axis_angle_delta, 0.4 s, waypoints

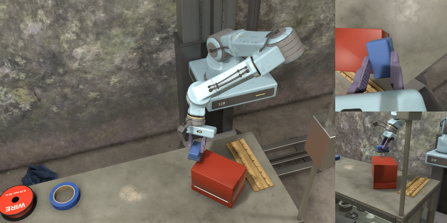R 459 -268 177, 41 -29 -87, -57 -82 1, 35. Camera 1367 -521 1250, -71 14 -69, 25 96 -7

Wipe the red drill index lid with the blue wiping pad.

position: -5.0 -6.1 -6.7; rotation: 0.01 -0.01 1.00 25.1; gripper: 2.6
